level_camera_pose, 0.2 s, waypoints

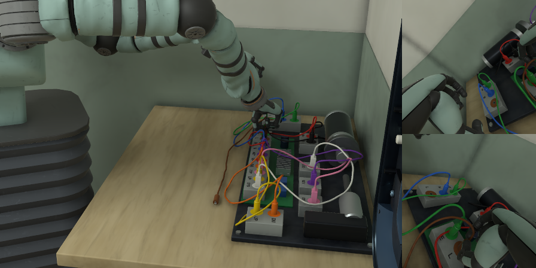R 171 582 1354, -8 97 25, 96 0 29, 0, tips 15 30 89, 16 48 91, 5 37 58. L 131 501 1500, 19 98 -1, -98 19 -10, 29, tips 13 -11 91, 13 -68 91, 5 -36 62. Base. Camera 1484, 0 40 92, 100 -1 0
R543645589492597525596500529000t500500500i500500500m500500500 L533625625519598499402519490029t500500500i500500500m500500500 B500500500

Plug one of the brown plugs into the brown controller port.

R543642588493597525596500529003t500497500i500504500 Lt500501500
